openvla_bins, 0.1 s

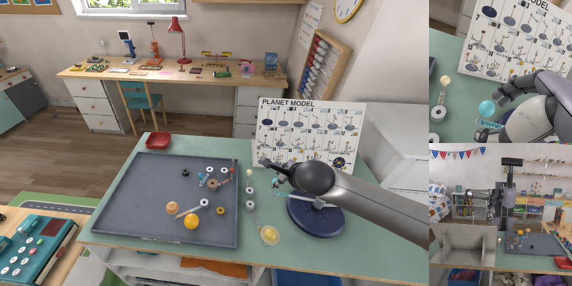R 191 109 571, -30 57 77, 57 -53 62, 40, tips 12 13 104, 20 65 106, 5 65 105, -9 34 56. Base. Head -8 41. Camera 1439, 0 -76 -65

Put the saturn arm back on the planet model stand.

114 138 138 128 140 139 127 128 128 128 128 128 128 128 128 128 128 128 128 128 128 128 128 128
